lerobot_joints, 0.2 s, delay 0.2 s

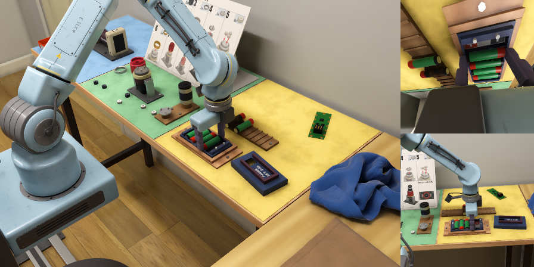R joints -10 44 -57 118 38 56 -3, 440 -226 874, 1 0 -100, -100 0 -1, 61. Torso joints 477. Camera -147 -903 1549, 49 63 -60, 76 -65 -6
{"j1.pos": -9.5, "j2.pos": 43.9, "j3.pos": -56.6, "j4.pos": 117.8, "j5.pos": 37.5, "j6.pos": 55.6, "j7.pos": -3.3, "grip.pos": 84, "t1.pos": 477.0}

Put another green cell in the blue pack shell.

{"j1.pos": -9.7, "j2.pos": 43.9, "j3.pos": -56.8, "j4.pos": 117.8, "j5.pos": 37.3, "j6.pos": 55.6, "j7.pos": -3.1, "grip.pos": 98, "t1.pos": 475.8}
